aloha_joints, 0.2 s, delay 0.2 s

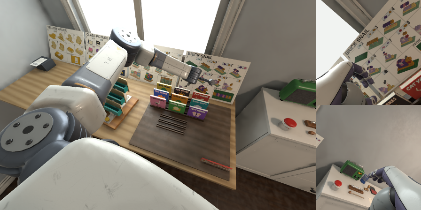R joints -29 65 31 130 36 -43 38, 502 -405 380, 53 0 -85, 85 0 53, 96, tips 15 -12 123, 21 106 124, 4 106 125, -13 107 122, -28 104 102. L joints 89 30 -121 77 36 -55 93, 719 248 204, 18 20 -96, -95 -24 -23, 25, tips 15 -27 124, 24 -66 125, 6 -67 125, -10 -40 66, -21 -39 60. Torso joints 809. Base. Head 37 52. Camera 110 45 753, 49 36 -79, 60 -80 0
[1.548, 0.527, -2.104, 1.344, 0.620, -0.965, 1.616, 0.26, 0.015, -0.027, 0.124, 0.024, -0.066, 0.125, 0.006, -0.067, 0.125, -0.010, -0.040, 0.066, -0.021, -0.039, 0.060, -0.503, 1.127, 0.533, 2.272, 0.628, -0.742, 0.661, 1.00, 0.015, -0.012, 0.123, 0.021, 0.106, 0.124, 0.004, 0.106, 0.125, -0.013, 0.107, 0.122, -0.028, 0.104, 0.102, 0.809, 0.000, 0.000, 0.000, 0.638, 0.914]

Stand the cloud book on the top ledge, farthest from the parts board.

[1.497, 0.331, -2.089, 1.299, 0.679, -1.123, 1.655, 0.26, 0.015, -0.027, 0.124, 0.023, -0.066, 0.125, 0.006, -0.067, 0.125, -0.010, -0.040, 0.066, -0.021, -0.039, 0.060, -0.502, 1.125, 0.532, 2.276, 0.625, -0.745, 0.663, 1.00, 0.015, -0.012, 0.123, 0.021, 0.106, 0.124, 0.004, 0.106, 0.125, -0.013, 0.107, 0.122, -0.028, 0.104, 0.102, 0.809, 0.000, 0.000, 0.000, 0.637, 0.914]
